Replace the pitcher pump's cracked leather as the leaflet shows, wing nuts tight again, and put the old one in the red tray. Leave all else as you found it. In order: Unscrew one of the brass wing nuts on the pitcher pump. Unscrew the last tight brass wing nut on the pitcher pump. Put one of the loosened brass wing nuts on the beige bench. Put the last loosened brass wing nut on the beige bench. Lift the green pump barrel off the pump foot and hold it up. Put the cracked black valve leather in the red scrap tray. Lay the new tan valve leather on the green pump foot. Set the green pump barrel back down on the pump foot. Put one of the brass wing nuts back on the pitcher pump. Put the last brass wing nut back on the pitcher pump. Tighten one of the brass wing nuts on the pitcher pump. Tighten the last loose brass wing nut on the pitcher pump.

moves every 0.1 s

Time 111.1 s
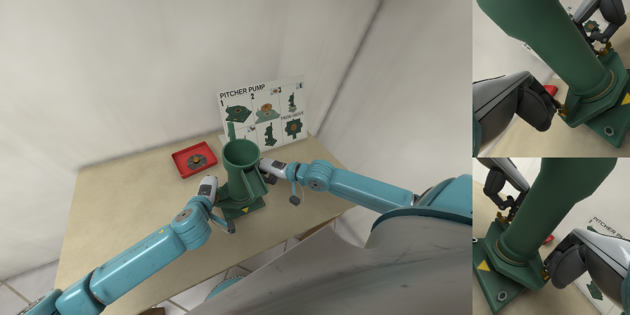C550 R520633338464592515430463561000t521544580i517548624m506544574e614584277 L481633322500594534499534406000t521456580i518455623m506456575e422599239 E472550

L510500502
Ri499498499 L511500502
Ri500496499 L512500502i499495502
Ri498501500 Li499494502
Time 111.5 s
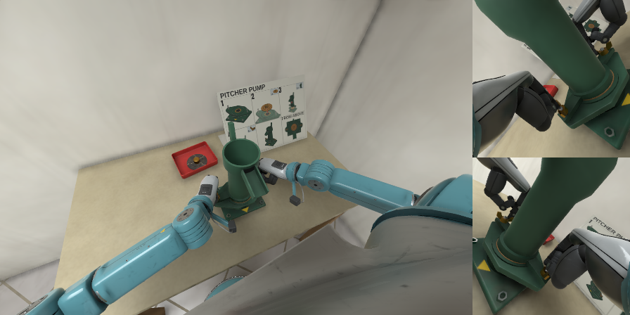C550 R520633338464592515430463561000t521544580i517548624m506544574e614584277 L481633323500594534499534406000t521456580i518456623m506456575e423599240 E472550

Ri499499499 L513500501i499493502
Ri500497498 Li499493502
Ri499499499 Li499494502
Ri500494498
R511500511i499498499 Li499493502
Ri501492497 Li498492503
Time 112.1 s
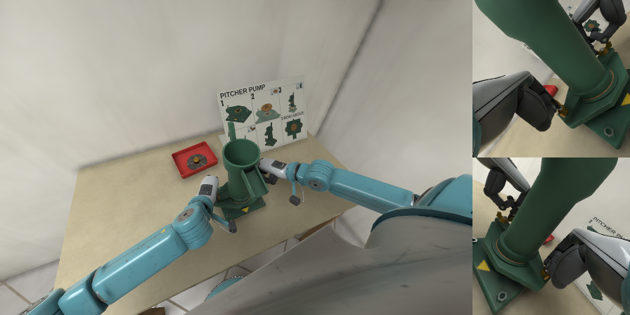C550 R520633338464592515430463561000t521544580i517547624m506544574e614584277 L481633323500594534499534406000t521456580i518455624m506456575e423599240 E472550

Ri500494497 Li498491503
hold
Ri501493497 Li498491503
R510497508 L511496501i498491503
R504488504i501492497 L506487499i498490503
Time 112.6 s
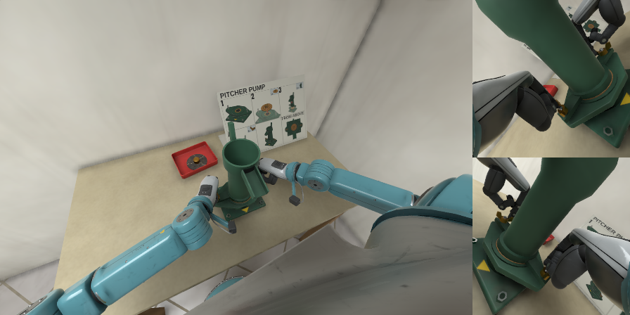C550 R520633337465592515430464562000t521544580i517547624m506544574e614584277 L481632322500594534499534406000t521456580i517452625m506456575e422599239 E472550

R506478500i502490496 L503476494e493494504
R520469497502502500500i502488495 L504468482502500500500e493496501
R531472500502503498500i502491496 L498468480504498501500i500503499e493499496
R529477517504505497500i499504502 L486467494508496500500i501507498e489497496
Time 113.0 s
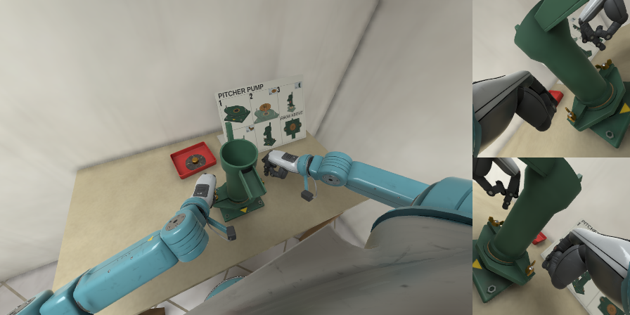C550 R527621338467593519432463563000t521544580i520538620m506544574e618577274 L480619316500592539500538408000t521456580i516446626m506456575e418598239 E472550

R526482532505507496500i499505502 L477468510511496500500i501507498
R523487534504507496500i498507503 L476472515510496500500
R518489527503506497500i499505502 L482477512508497500500
R512492518502504498500i499505502 L488484507506498500500
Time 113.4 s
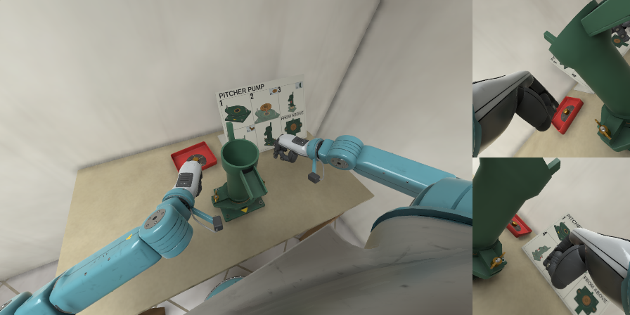C550 R536616351474593527436462567000t521544580i518546624m506544574e620572276 L471607321498586551504551414000t521456580i517452625m506456575e413595238 E472550

R507495511502502499500i499503501 L492491504504498500500
R504498506501501499500 L496496502
hold
hold
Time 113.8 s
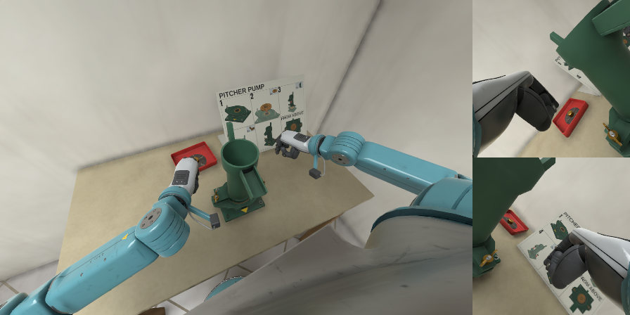C550 R538615353475593528436462567000t521544580i517548624m506544574e620571278 L470606322497585553505553415000t521456580i517452625m506456575e412595237 E472550

R499500499
Lt500500501i500499501
Lt499501513i499487503m499499506
Lt497515535i500472504m498490529
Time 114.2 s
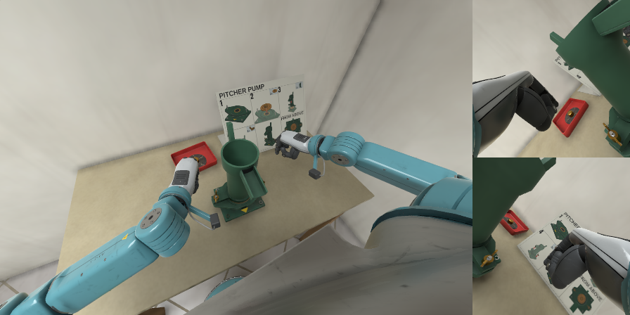C550 R538615353475593528436462567000t521544580i517548624m506544574e620571277 L470606322497585553505553415000t521456587i517447626m506456578e412595237 E472550

Lt495542543i502453502m498463547
Lt495553530i503454498m498441542
Lt497544511i504468497m499446523
Lt499522499m500474506
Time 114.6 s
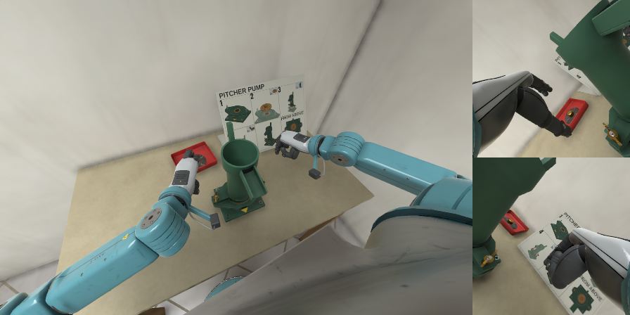C550 R538615353475593528436462567000t521544580i517548624m506544574e620571277 L470606322497585553505553415092t515507624i520401626m504400626e412595237 E472550

Lt500508498i502491497m500488499
Lt500503499
hold
hold
Rt500500501i500502501
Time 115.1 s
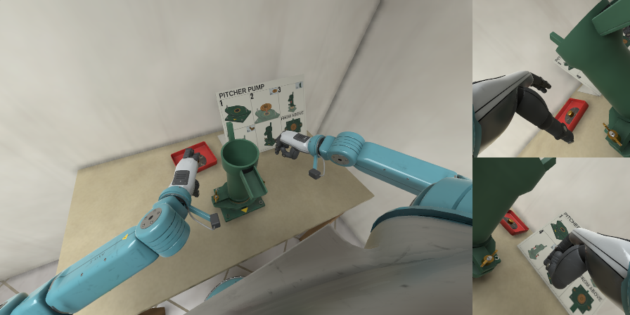C550 R538615353475593528436462567000t521544580i517548624m506544574e620571277 L470606322497585553505553415096t515512623i521394624m504394625e412595237 E472550

Rt499499515i499515503m500501507
Rt497484536i500536504m499510530
Rt495456542i502547501m498538548
Rt495450529i503543497m498553543
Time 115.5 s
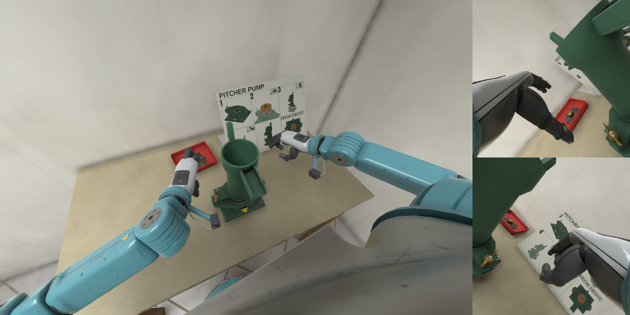C550 R538615353475593528436462567039t517521621i517587628m504562614e620571277 L470606322497585553505553415096t515512623i521394624m504394625e412595237 E472550

Rt497459510i504526495m499549522
Rt499479499i503512497
Rt500490498m500516499
hold
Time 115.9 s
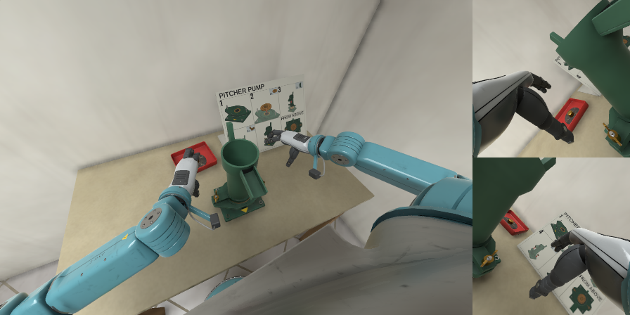C550 R538615353475593528436462567096t515490623i521605625m504603625e620571277 L470606322497585553505553415096t515512623i521394624m504394625e412595237 E472550

hold
hold
hold
hold
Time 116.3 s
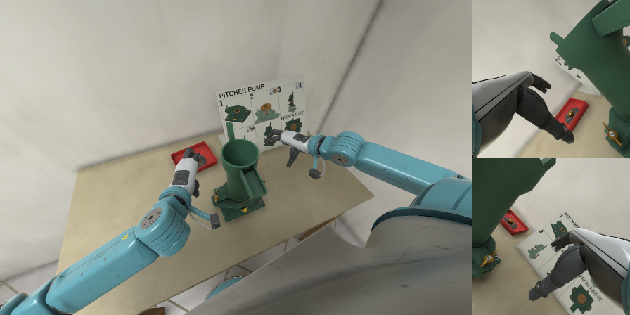C550 R538615353475593528436462567096t515488623i521605624m504606625e620571277 L470606322497585553505553415096t515512623i521394624m504394625e412595237 E472550

hold
hold
hold
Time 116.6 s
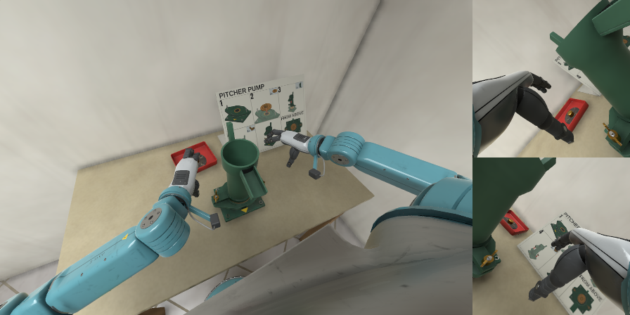C550 R538615353475593528436462567096t515488623i521605624m504606625e620571277 L470606322497585553505553415096t515512623i521394624m504394625e412595237 E472550

hold
hold
hold
hold
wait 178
done
